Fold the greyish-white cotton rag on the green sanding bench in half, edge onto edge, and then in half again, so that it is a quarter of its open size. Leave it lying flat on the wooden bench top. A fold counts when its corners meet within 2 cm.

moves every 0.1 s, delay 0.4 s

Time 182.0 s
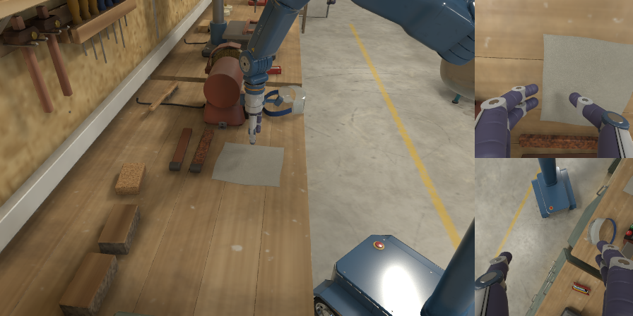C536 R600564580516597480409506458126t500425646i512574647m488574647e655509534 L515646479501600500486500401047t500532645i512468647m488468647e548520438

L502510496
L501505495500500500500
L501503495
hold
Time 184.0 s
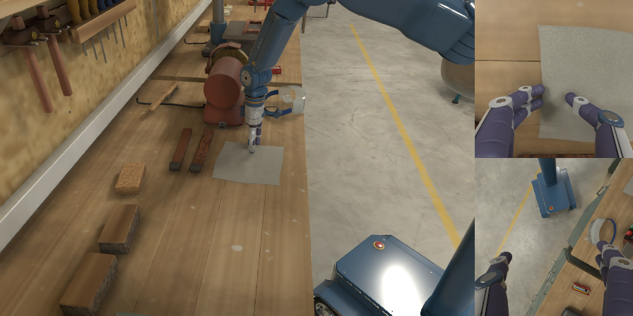C536 R600564581516597480409506458126t500425646i512574647m488574647e655509534 L515655481500600499484499401032t500526645i512479646m488476646e548527447

Lt500487496i500509497m500510498
Lt500489497i500509498m500509498
Lt500493498m500507499
Lt500495499i500505499m500506499
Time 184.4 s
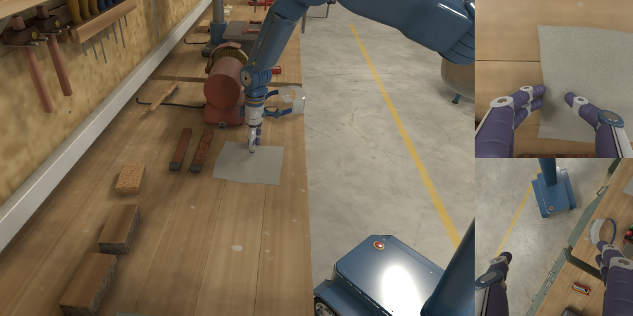C536 R600564581516597480409506458126t500425646i512574647m488574647e655509534 L515655481500600499484499401023t500521644i512483645m488479645e548527447

Lt500496499i500505499m500505499
Lt500496500m500504500
Li500504500m500503500
L502498495t500497500i500504500m500503500
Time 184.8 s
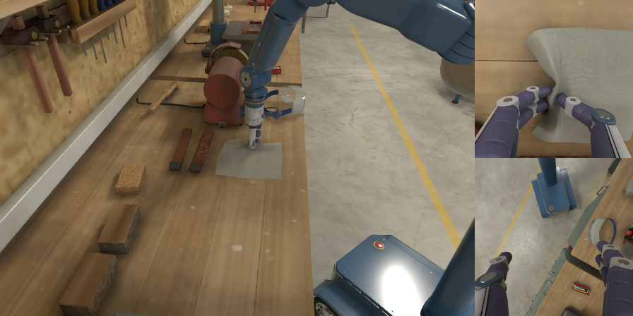C536 R600564581516597480409506458126t500425646i512574647m488574647e655509534 L515656481501600499484499401002t500510641i512491643m488489643e548527447

Lt500495499i500506499m500505499
L502498495t500493497i500507497m500506498
L501498495t500492497i500508497m500507498
L501497495t500492497
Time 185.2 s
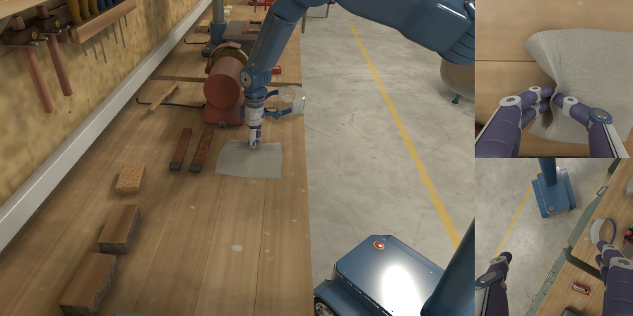C536 R600564581516597480409506458126t500425646i512574647m488574647e655509534 L515655480501600499484499401000t500508641i512493644m488492643e548527447

Li500508497
Lt500491497i500509497m500507498
Lt500491496
Li500510496m500508497
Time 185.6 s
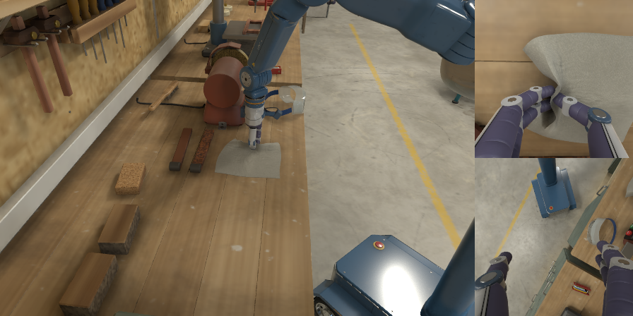C536 R600564581516597480409506458126t500425646i512574647m488574647e655509534 L515655480501600499484499401000t500507642i512494644m488493644e548527447

Lt500490496
hold
L501492494i500510496
L501485493t500490495m500509496
L501481490i500511496
L501480486t500489495
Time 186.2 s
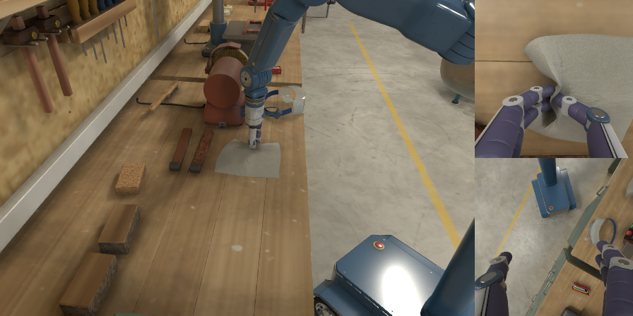C536 R600564581516597480409506458126t500425646i512574647m488574647e655509534 L515655480501600499484499401000t500507643i512494645m488493645e548527447

L501481482499499500500i500511495
L500482479
L500486476499498500500
L500490474m500509496
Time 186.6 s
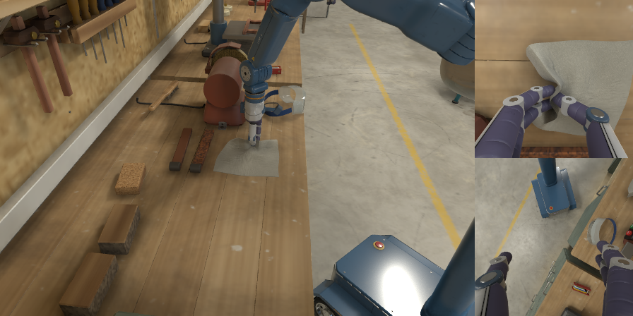C536 R600564581516597480409506458126t500425646i512574647m488574647e655509534 L515649479500600499484499401000t500507643i512494646m488494645e548522441

L500494474
L500498474499499500500
L500503477i500512495
L501507479499499500500
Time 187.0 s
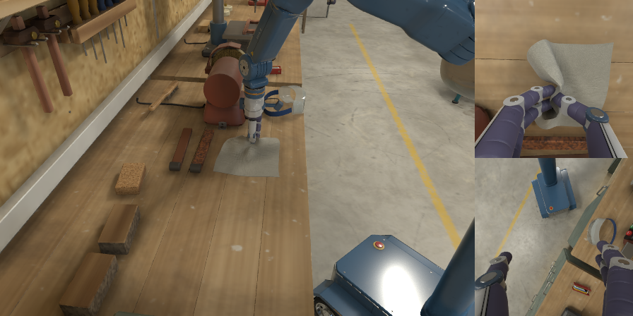C536 R600564581516597480409506458126t500425646i512574647m488574647e655509534 L514644472501600499485499401000t500507643i512494646m488493645e547520429

L502510482
L502511483499499500500
L502511484
L503511485m500509496
